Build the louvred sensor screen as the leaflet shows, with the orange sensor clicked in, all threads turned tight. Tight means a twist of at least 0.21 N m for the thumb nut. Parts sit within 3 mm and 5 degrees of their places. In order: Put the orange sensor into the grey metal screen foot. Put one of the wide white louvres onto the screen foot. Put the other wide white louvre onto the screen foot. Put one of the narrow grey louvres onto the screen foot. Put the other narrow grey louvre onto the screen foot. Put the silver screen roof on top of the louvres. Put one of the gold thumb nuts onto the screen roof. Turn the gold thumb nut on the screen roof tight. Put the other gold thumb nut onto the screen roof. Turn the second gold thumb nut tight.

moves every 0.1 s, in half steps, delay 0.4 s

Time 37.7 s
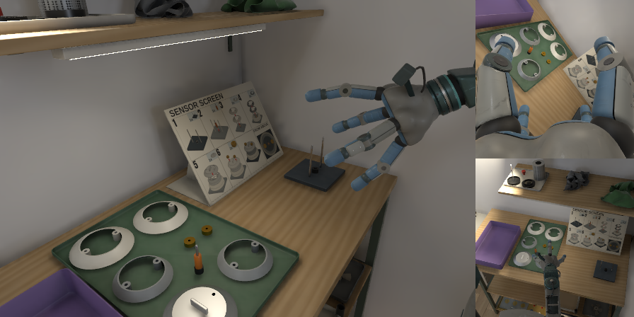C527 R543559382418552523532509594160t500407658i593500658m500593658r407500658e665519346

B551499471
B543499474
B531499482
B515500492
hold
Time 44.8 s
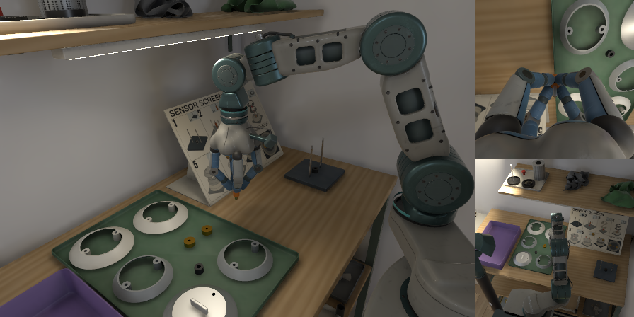C527 R499599418500600499401500489009t500487656i514500656m500514656r486500656e566520394

R557498599
R557496599
R557496599
R559496598
R565496592i462500468e515520542
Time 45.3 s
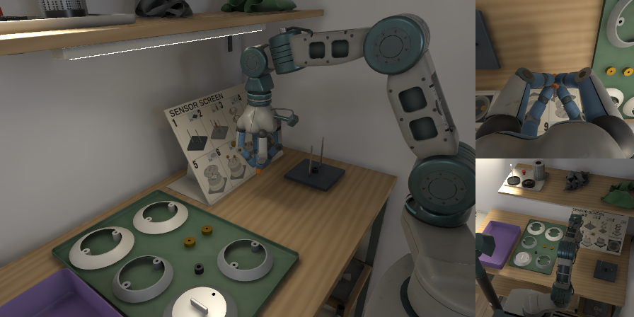C527 R512598442500600499401500489009t500487656i514500655m500514656r486500656e570521400

R574496583e525522539
R587498562
R599500542
R602500525
R594502516
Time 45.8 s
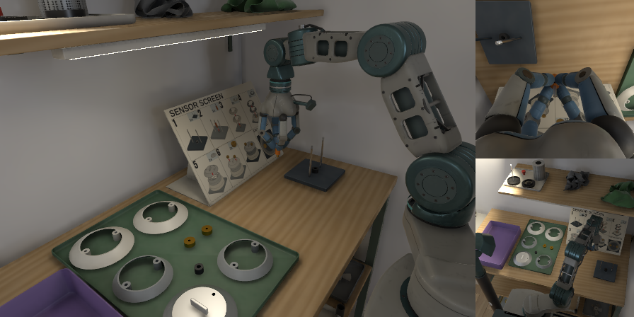C527 R530597470500600499401500489009t500487656i514500655m500514656r486500656e575526414

R571514510t500521487i467499475m500467476r533499476
R547524507t500518490i471499480m500472481r528499481
R522518502i471499480r528499481
R507506501i471499480r528499481
hold
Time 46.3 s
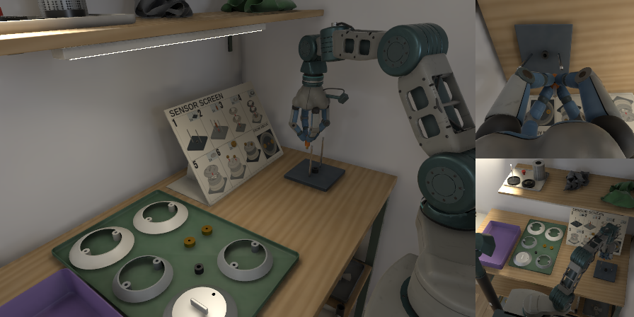C527 R556597479500600500401500489009t500487656i514500655m500514656r486500656e588525414

hold
R499522503
R499544503t500517491i472499481m500472482r528499482
R499554503
R501550502
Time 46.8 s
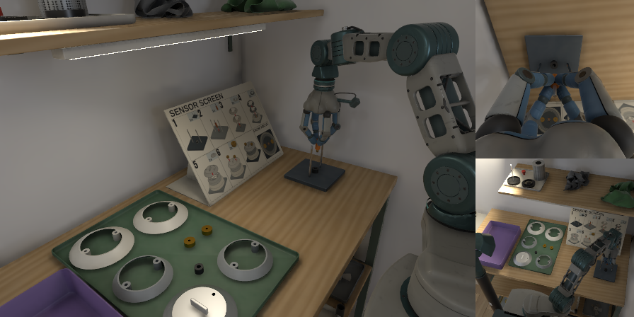C527 R560600479500600500401500489009t500486656i514500656m500515656r486500656e589525414

R502540499t500520488i469499477m500469478r531499478
R502528499t500519489i470499479m500470480r530499480
R500518500t500516491i473499482m500474483r526499483
R499514498i473499482r526499483
R497514499i473499482r526499483
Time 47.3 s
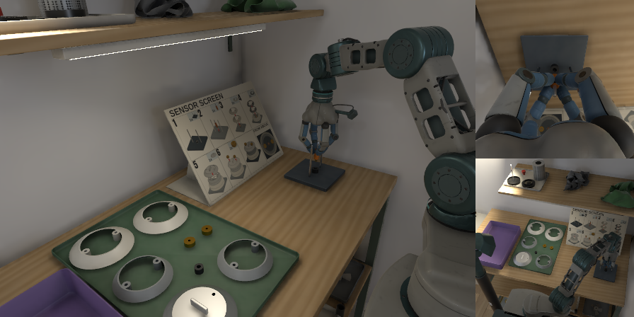C527 R560610480500600500401500489009t500486656i514500656m500515656r485500656e588527416

R498512501i473499482m500474484r526499484
Ri473499482r526499484
Ri473499482r526499484
Ri473499482r526499484
Ri473499482r526499484
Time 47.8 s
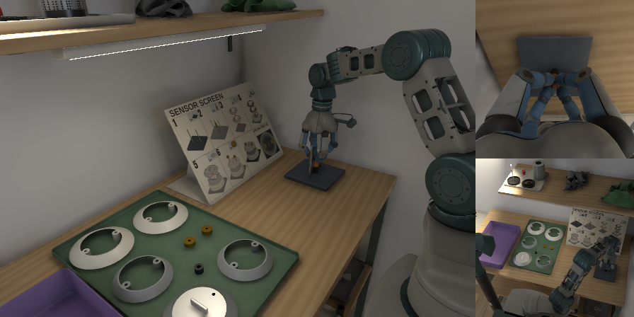C527 R560616480500600500401500489009t500486656i514500656m500515656r485500656e588528417

R500502500t500515492i474499482m499475484r526499484
R500506500i474499482r525499484
R500512500i474499482r525499484
R500516500i474499482m499475484r525499484
R502518499t500516491i472499481m499473483r527499483
R502522499t500519489i469499477m499470479r531499479
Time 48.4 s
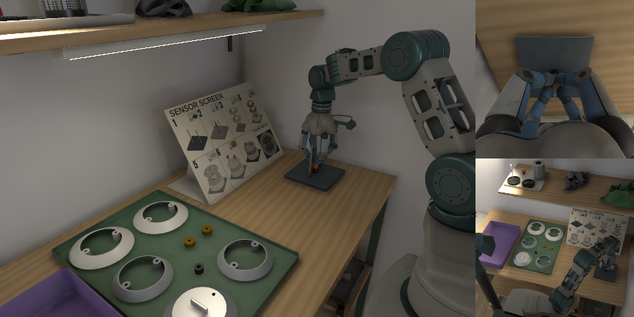C527 R560618480500600500401500489009t500486656i514500656m500515656r485500656e588529418

R500524500t500523485i467500476m500466475r534500475
Rt500524484i466500474m500464472r536500472
Rt500525484i465500474m500463472r537500472
Rt500525483i464500472m500462470r538500470
Rt500526483i463500471
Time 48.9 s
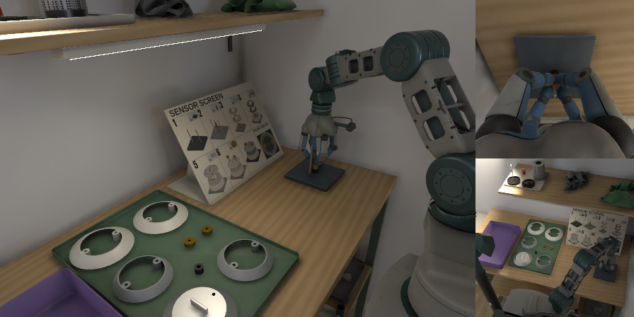C527 R560618480500600501401500489009t500487656i513500655m500514656r486500656e588529418

hold
R502514499m500461469r538500469
R502506499
R502500499
R502494499e505504497
R502492499
Rm500462470r538500470
hold
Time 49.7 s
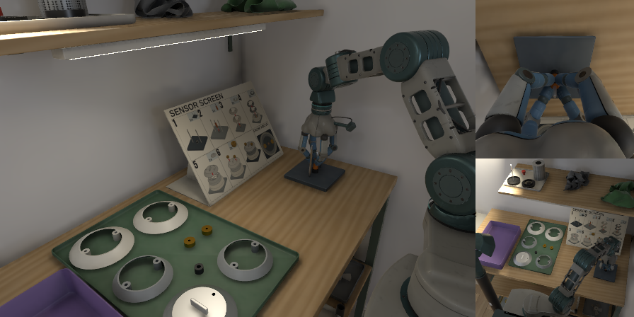C527 R560618480500600500401500489008t500487656i513500655m500514656r486500656e588529418

Rt500525483i464500472
Rt500519488i471500480m500470479r530500479
Rt500507496i490500494m500489494r511500494
Rt500499500i501500500m500501500r499500500
Rt500497500i503500500m500503500r497500500
Rt500495500i504500500m500504500r496500500
Rt500487501i513500501m500511500r488500500
R499502498t500489501i511500501m500512500
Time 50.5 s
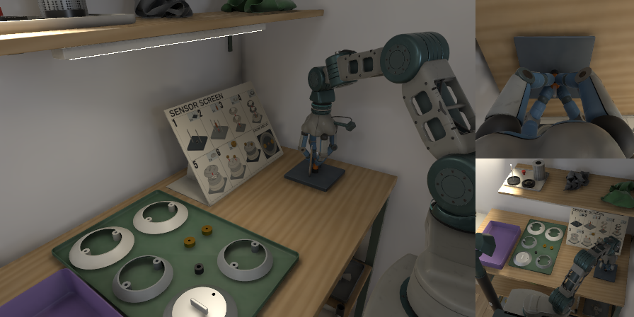C527 R560618480500600500401500489011t500486656i515500656m500515657r485500657e588530418

Ri508500501m500508500
hold
hold
hold
hold
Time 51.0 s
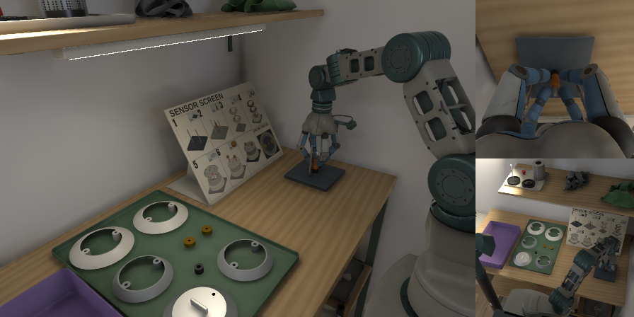C527 R560617480500600500401500489035t500473657i526500657m500527657r473500657e589529418

hold
R500468500
R500436500
R500418500
R497422499
R486436496
R474454489
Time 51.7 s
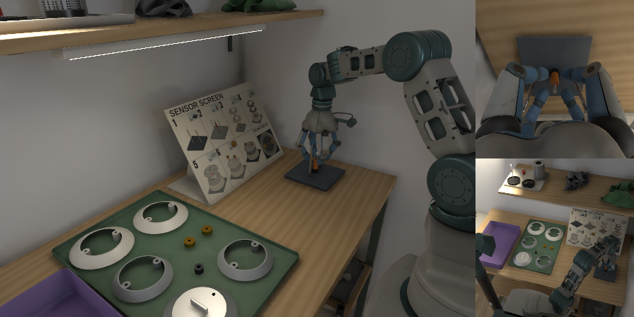C527 R560611480500600500401500489038t500472657i528500657m500529657r471500657e589528416

R457472480
R444486471
R426496462502498499500
R412506454505498502500
R409518444513500507500t500499500
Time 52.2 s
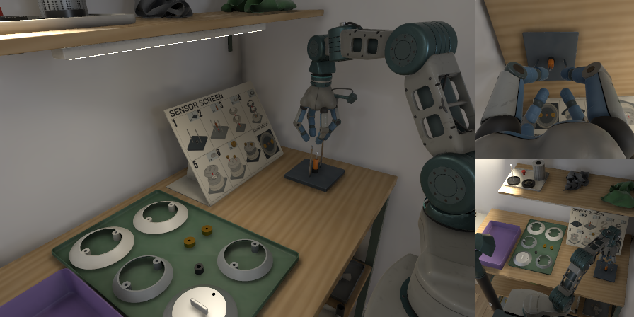C527 R556596478500600500401500489038t500472657i528500657m500529657r471500657e588525413

R416528436522500511500
R427528430529498516500e515480435
R431526430531498520500
R437520432530498523500
R435516433528498523500
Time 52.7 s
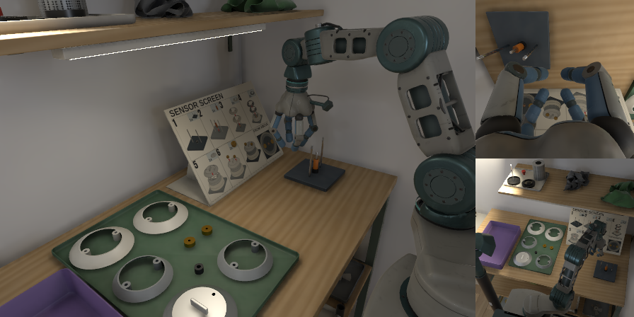C527 R535598467497600507401498488038t500472657i528500657m500529657r471500657e581522407

R434512431526498527500
R431510430522496529500
R425510431519496528500
R415512434514496526500
R407512441496494514500
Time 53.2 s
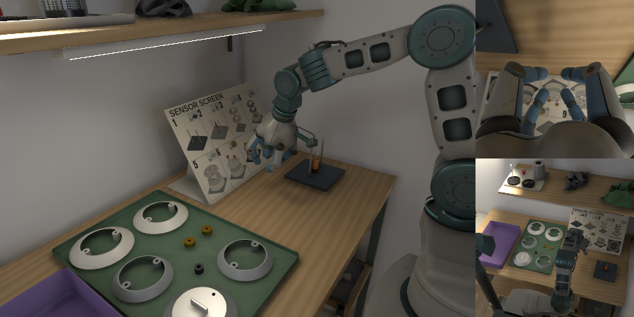C527 R516604449479592533403483485039t500471657i528500657m500529657r471500657e585517391

R401512451481494499500
R396512462473496487500e410528523
R395512469472496481500e395538529
R399510481472496477500
R400510490473498476500
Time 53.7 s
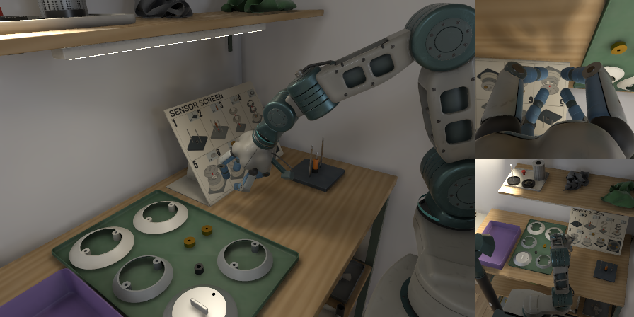C527 R491607431462585537408467480039t500471657i528500657m500529657r471500657e575517387

R398514495477498474500
R396516496479498473500
R400520499480498475500
R408528501483500477500
R430536501489500483500
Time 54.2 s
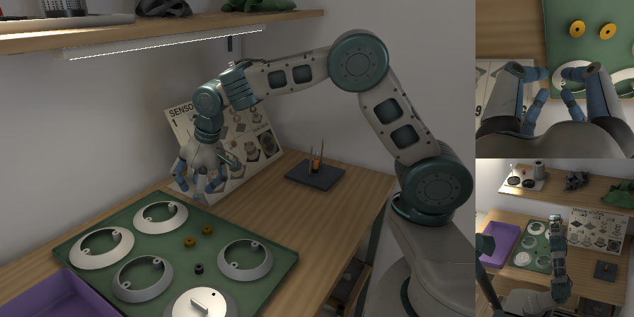C527 R467610426479596515403481484039t500471657i528500657m500529657r471500657e551526393

R454540499495500491500
R478526501498500496500
hold
hold
hold
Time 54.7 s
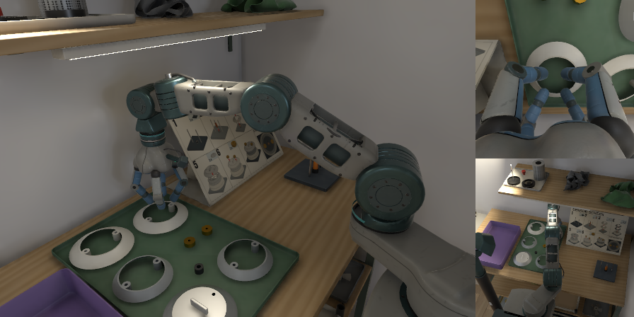C527 R445617425500600500401500485039t500471657i528500657m500529657r471500657e514546399

R501514502
R501530502
R502532504
R501526502
R501516502
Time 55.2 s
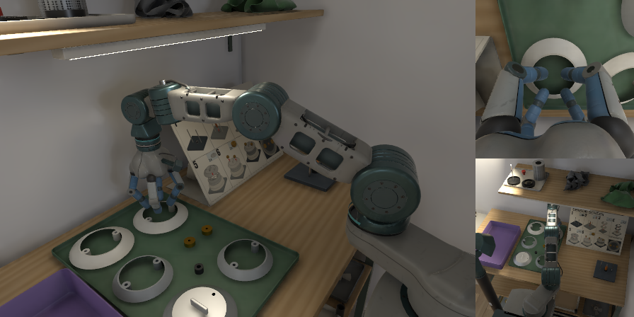C527 R443620425500600500401500485039t500471657i528500657m500529657r471500657e510550399

hold
hold
hold
Rt500487500i514500500m500513500r487500500
hold
